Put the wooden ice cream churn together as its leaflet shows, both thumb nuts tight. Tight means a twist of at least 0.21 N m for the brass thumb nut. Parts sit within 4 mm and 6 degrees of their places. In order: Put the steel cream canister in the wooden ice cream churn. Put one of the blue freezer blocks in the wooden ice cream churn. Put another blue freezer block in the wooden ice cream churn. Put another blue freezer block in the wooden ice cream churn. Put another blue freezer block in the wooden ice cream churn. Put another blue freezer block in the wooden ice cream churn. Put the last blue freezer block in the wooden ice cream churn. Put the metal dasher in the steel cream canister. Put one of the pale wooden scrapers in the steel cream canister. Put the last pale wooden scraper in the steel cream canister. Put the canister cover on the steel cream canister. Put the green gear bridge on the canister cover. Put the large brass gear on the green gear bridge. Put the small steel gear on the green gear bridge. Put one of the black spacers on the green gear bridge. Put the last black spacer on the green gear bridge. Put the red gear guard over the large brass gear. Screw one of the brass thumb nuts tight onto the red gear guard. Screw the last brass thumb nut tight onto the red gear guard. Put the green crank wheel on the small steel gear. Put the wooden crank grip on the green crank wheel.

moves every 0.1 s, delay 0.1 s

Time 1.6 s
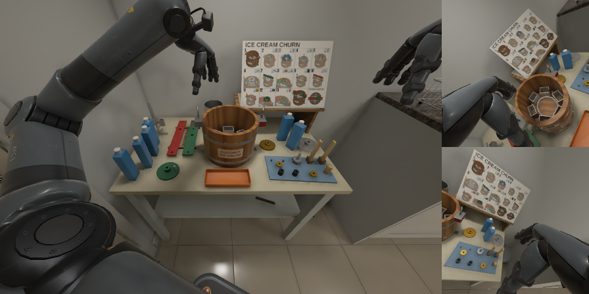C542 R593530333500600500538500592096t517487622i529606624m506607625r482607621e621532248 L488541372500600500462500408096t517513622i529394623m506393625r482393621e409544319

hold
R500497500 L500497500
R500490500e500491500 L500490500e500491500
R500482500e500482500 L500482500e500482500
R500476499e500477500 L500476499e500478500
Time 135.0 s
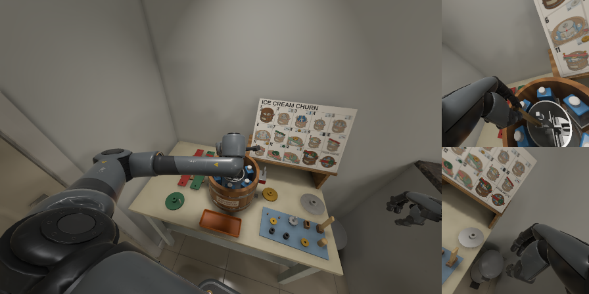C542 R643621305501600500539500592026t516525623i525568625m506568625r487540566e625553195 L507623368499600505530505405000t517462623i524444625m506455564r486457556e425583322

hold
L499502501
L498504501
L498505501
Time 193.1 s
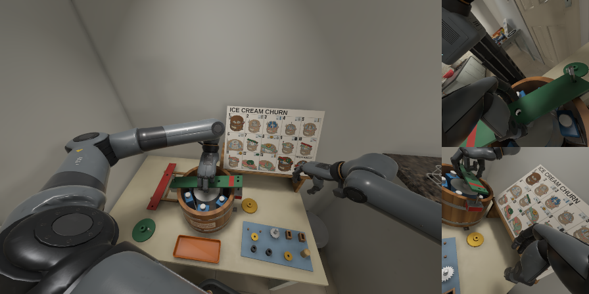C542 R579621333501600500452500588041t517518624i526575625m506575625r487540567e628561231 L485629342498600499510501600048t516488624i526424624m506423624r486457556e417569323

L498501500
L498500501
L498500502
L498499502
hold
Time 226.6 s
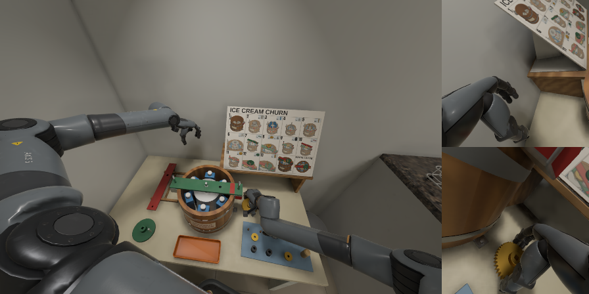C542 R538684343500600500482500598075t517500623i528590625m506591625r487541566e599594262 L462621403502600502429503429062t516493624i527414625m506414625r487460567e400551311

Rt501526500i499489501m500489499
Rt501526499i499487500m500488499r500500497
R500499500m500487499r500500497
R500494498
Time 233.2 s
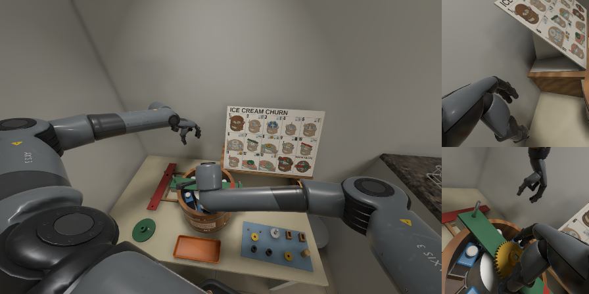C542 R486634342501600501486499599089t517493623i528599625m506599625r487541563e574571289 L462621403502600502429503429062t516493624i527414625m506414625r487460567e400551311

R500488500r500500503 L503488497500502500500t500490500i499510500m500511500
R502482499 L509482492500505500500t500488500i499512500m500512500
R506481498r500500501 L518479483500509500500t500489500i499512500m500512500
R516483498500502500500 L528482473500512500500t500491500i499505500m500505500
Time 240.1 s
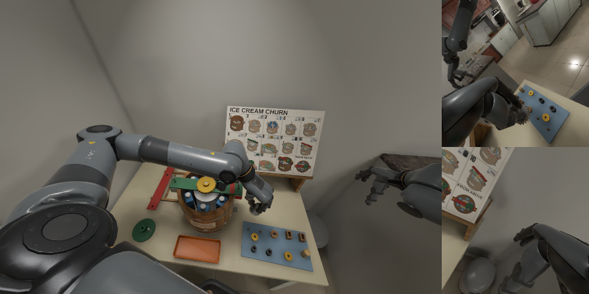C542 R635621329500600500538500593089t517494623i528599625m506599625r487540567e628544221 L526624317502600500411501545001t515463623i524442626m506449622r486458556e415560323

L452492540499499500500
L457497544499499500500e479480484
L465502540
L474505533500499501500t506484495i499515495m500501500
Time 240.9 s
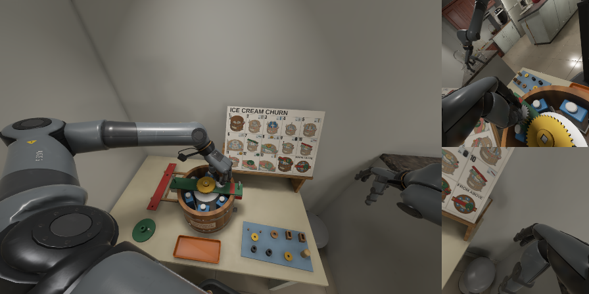C542 R635622329500600500538500592089t517494623i528599625m506599625r487540567e629544221 L500625341502600499410502543001t516463624i524442626m506449623r486458556e404554315

hold
hold
L500499500498505500500
L500499500496509499500
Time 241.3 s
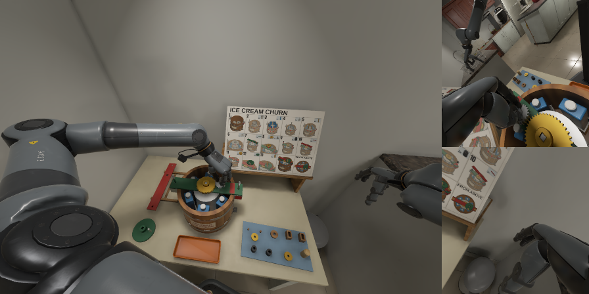C542 R635622329500600500538500593089t517494623i528599625m506599625r487540567e629544221 L500626342502600498411502546001t516463624i524442626m506449623r486458556e405554315

L500500501496511498500
L499501501496511499500
L500500500497507499500
hold
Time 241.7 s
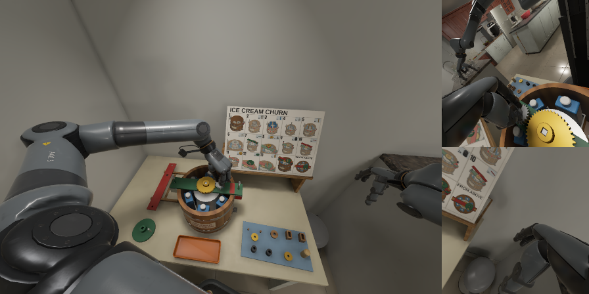C542 R635622329500600500538500593089t517494623i528599625m506599625r487540567e628544221 L500626341503600492419507558001t516463624i524442626m506449623r486458556e408558318

hold
hold
L499500499
hold
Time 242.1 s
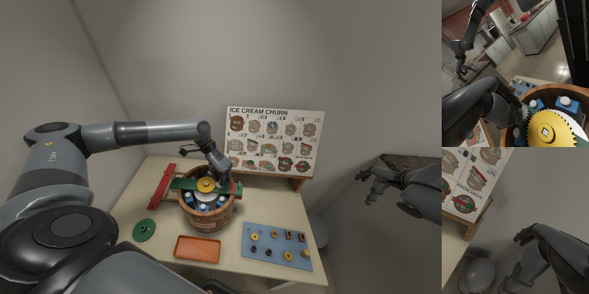C542 R635622329500600500538500592089t517494623i528599625m506599625r487540567e628544221 L500626341504600492419507558001t517463624i524442626m506449623r486458556e408558318

L499502500499500499500
L499504500
L499505500500500500500
L500505500t504485494i499516493m500500501
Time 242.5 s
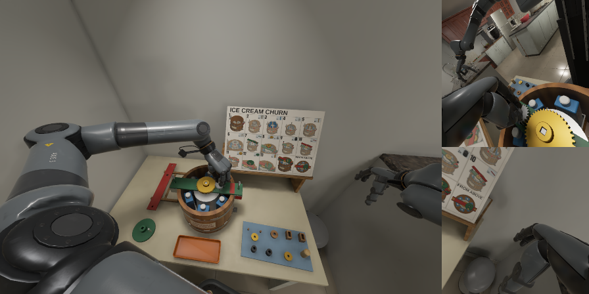C542 R635622329500600500538500593089t517494623i528599625m506599625r487540567e629544221 L500628341504600492419508558001t517463624i524442626m506449623r486458556e408558318

L500505500
L500505500
L500505499
hold
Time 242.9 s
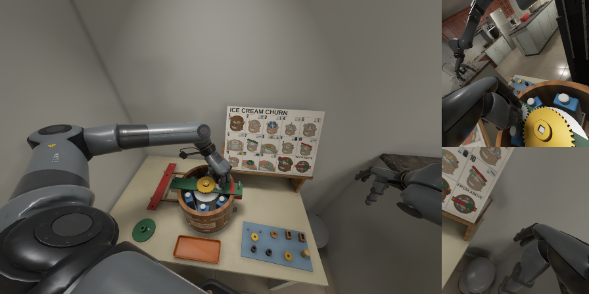C542 R635622329500600500538500593089t517494623i528599625m506599625r487540567e628544221 L500630341504600492419508558001t516463623i524443626m506449624r486458556e408560318

L500499500
hold
L500500500
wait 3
Lt504487496i499513495m500500499
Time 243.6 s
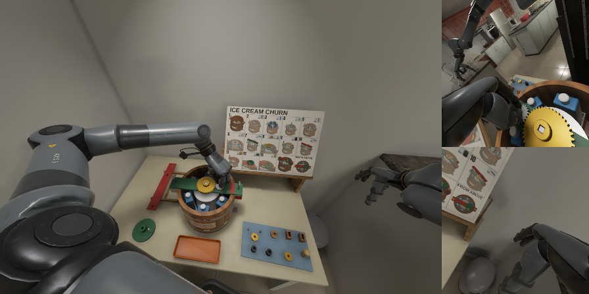C542 R635622329500600500538500593089t517494623i528599625m506599625r487540567e629544221 L500629342504600492419508558003t516465624i525441626m506449623r486458556e408560318

Lt502494499i500505499
Lt500501500i500499500m500499500
Lt500501500i500499500
Lt500502500i500499500m500498501
Lt500502500i500498500m500497501
Lt500505499i500496499m500493500r500500501
Lt501508500i501490499m500485501r500501505
Lt501506500i501494499m500484500
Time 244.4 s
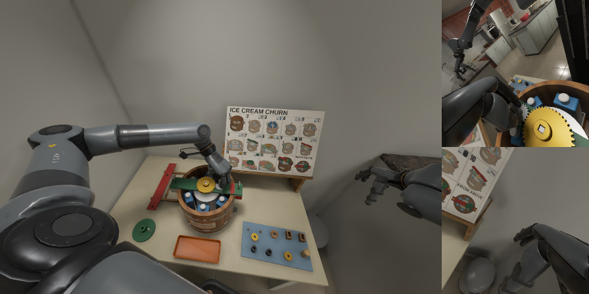C542 R635622329500600500538500593089t517494623i528599625m506599625r487540567e628544221 L500630342504600492419508558013t516469623i525436625m506442624r487458558e408560318

Lt501503501i500497500m500492501r500501505
R499500500t500502500i500499500m500499500 Lr500501505
R492500497500495500500t500508500i499493500m500493500 L500493500i500502499r500501505
R482500494500489500500t500513500i499489500m500489500 L499483500i500501499m500502500
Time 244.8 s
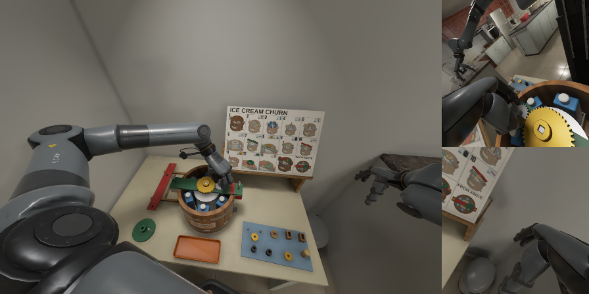C542 R633622329500600500535500594085t517496624i528597625m506598625r487540567e628544220 L500628341504600492419508558022t517472624i525434625m506433625r487460565e408559318

R477499492500487500500t500512500i499489500m500489500 L499473500500498500500m500501500r500500502
R476499491500487500500t500512500i499489500m500488500 L498466501500496500500
R476500491500486500500t500512500i499489500m500488500 L494468509500491501500
R474500491500484500500t500512500i499489500m500488500 L490474518500484502500
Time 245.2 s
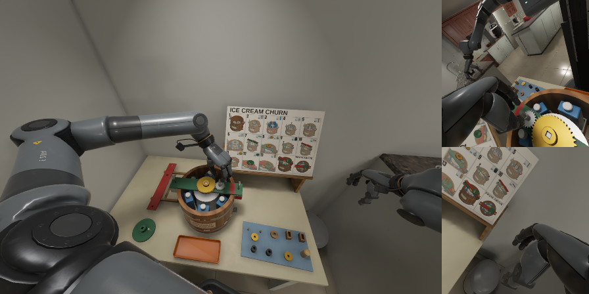C542 R623622325501600500515500599055t517511624i527582625m506583625r487540567e628542217 L499615343504600492415507552021t517472624i525434624m506434625r487460566e405553316

R468501489500481500500t499500500i500500499m500499500 L484480528501478502500
R461501487500477500500t500507499i500497499m500496499r500500499 L478484535501475501500
R457501486500475501500t500501500i500496500m500496500r500500501 L475487539501474501500
R457501486500475501500t500503500i500495500r500500501 L475490540501473502500
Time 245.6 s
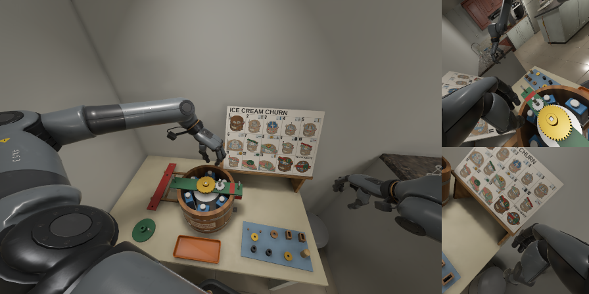C542 R606622320500600501481499598042t517519623i526577624m506576624r487540566e628540214 L490608358504600495402505518021t517472624i525434624m506434625r487460566e400546310

R458503486500475500500t500502500i500496500m500497500r500500501 L475493541501473502500
R459505486499474500500t500509499i500497500m500496499r500500499 L475496542501474502500
R458506486499474501500t500501500i500499500m500499500 L474497542502474501500e498493496
R458507487500474501500t500503500i500498500m500498500 L474498542502474501500e499493497
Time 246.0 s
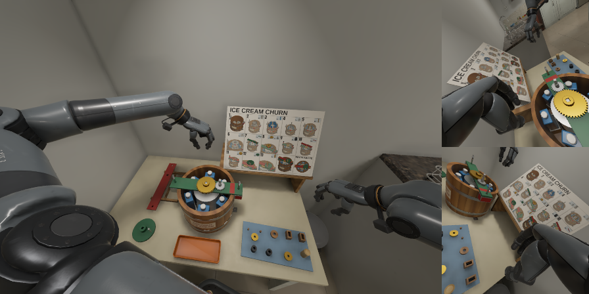C542 R588624313500600501445499584032t517524623i526573624m506572624r487540566e628539216 L478605376503600497403502477021t517472624i525434624m506434625r487460566e398542307

R459508487500473500500t500497500i500501500m500501500 L473498543502474501500
R460509486499473500500t500498500m500501500r500500501e501504521 L474499542502475501500
R460511487499474500500i500501500 L476500539502477501500
R461513488500474500500 L479500535502479501500
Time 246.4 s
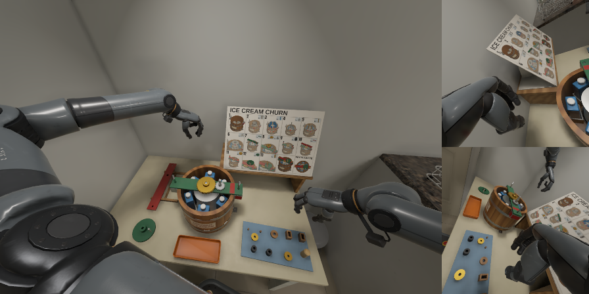C542 R570628307500600501416499555036t517521623i526573624m506573624r487540567e628542224 L467605395502600500418502442021t517472624i525434624m506434625r487460566e398542308

R462516487500473500500 L485502525502484501500
R464518487500473500500 L492504515502491501500
R465521488500474500500 L497503507501496501500
R466524488500474500500e493519535
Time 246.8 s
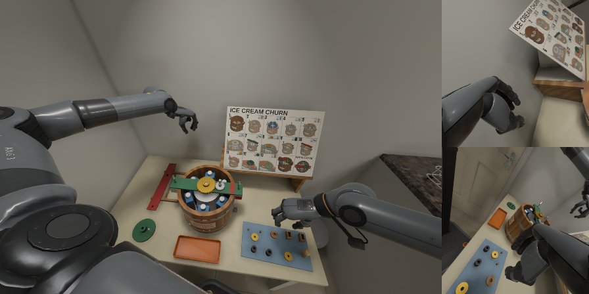C542 R554636301500600501401499517036t517521623i526573624m506573624r487540567e627550237 L462606402501600502429502429021t517472624i525434624m506434625r487460566e399544309

R469528489500474500500e490520536 L500500500
R472531490500474500500
R475536492500475500500
R479541493500477500500
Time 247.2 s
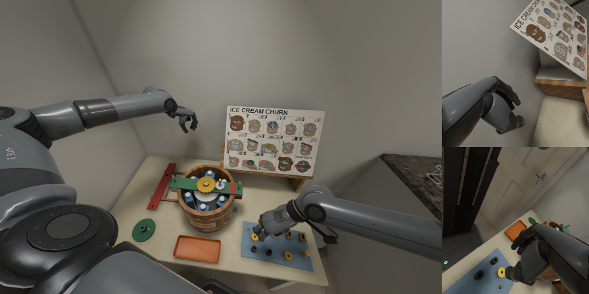C542 R541650297499600500403499477036t517521623i526573624m506573624r487540567e621560252 L462605403501600502429502429021t517472624i525434624m506434625r487460566e399544309

R485542495500479500500
R491541496500483500500e481525521
R495534498500488500500
R498523499501493500500
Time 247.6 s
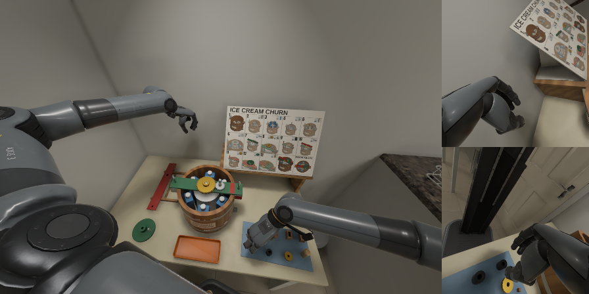C542 R536668295499600499412499452036t517521623i526573624m506573624r487540567e613572261 L462606402501600502429502429021t517472624i525434624m506434625r487460566e399544309

R500512499501497500500
L500500499
R500500500
hold
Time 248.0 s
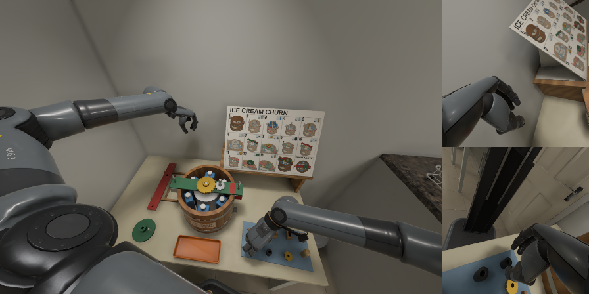C542 R536671295499600500414499450036t517521623i526573624m506573624r487540567e612574262 L462606402501600502429502429021t517472624i525434624m506434625r487460566e399544309

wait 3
R500500501
hold
hold
R499510499
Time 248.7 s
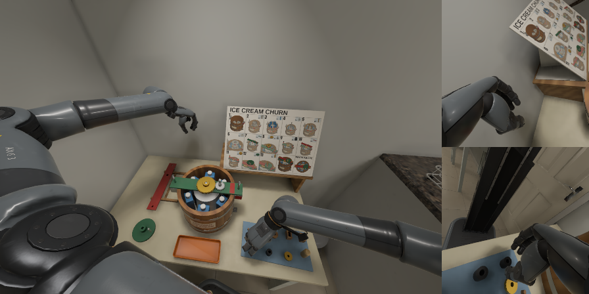C542 R536671295499600500414499450036t517521623i526573624m506573624r487540567e612574262 L462606402501600502429502429021t517472624i525434624m506434625r487460566e399544309

R498519499499500500500
R498520500
R499516500t500502500i500498500m500497500
R500509500t500505500i500496500m500495500
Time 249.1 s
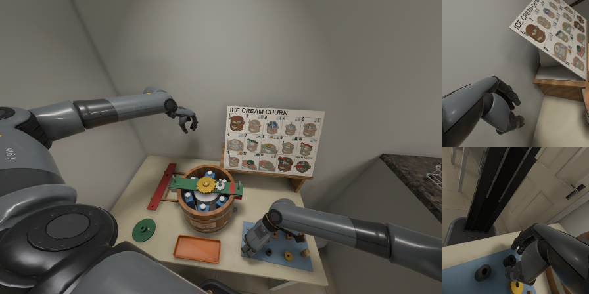C542 R535678295499600499414499450036t517521623i526573624m506573624r487540567e609580263 L462606402501600502429502429021t517472624i525434624m506434625r487460566e399544309

R500503499i500496500
Ri500496500m500495500
Rt500503500i500496500m500495500
Rt500503500i500496500m500495500
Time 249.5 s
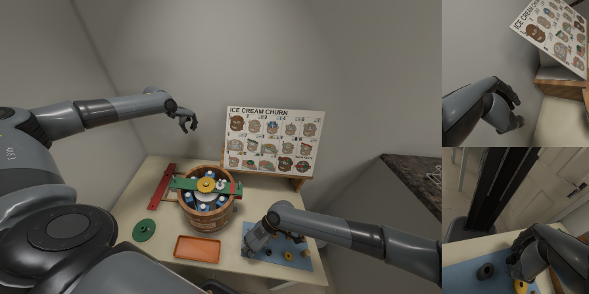C542 R535679295499600499414499450026t517525623i525569624m506567625r487540567e609580263 L462606402501600502429502429021t517472624i525434624m506434625r487460566e399544309

Rt500503500i500496500m500495500
Rt500503500i500496500m500495500
Rt500503500i500496500m500495500
Rt500504500i500496500m500495500
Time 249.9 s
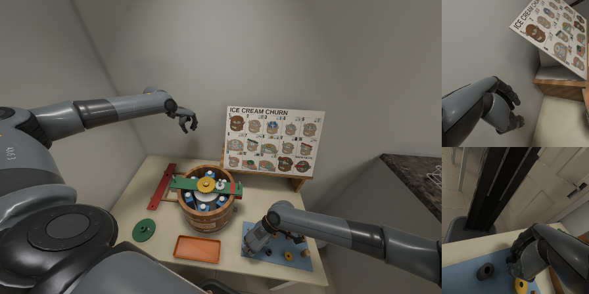C542 R535679295499600499414499450018t517528623i525564624m506561625r487540567e609580263 L462606402501600502429502429021t517472624i525434624m506434625r487460566e399544309

Rt500499500i500495500m500499500
Rt500501500i500499500m500499500
Rt500507498i500498499m500497498r500500499
Rt501513496i500497498m500494497r500500497
